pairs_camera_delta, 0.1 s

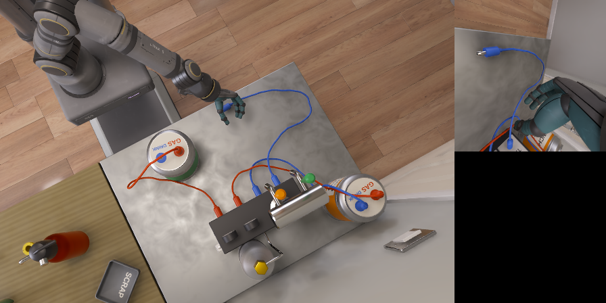R 16 -101 1044, 26 82 52, 75 -51 42, 31, tips 13 18 105, 18 61 105, 3 61 105. Base. Camera 1146, 0 -17 -99

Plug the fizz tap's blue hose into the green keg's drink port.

position x=+10 y=-4 z=+12 rotation rx=+4.4 ry=-6.2 rz=-9.1 grip=+1 thumb thumb_x=+0 thumb_y=+0 thumb_z=+0 index index_x=+0 index_y=-1 index_z=+0 | base forward=+0 left=+0 turn_left=+0.0
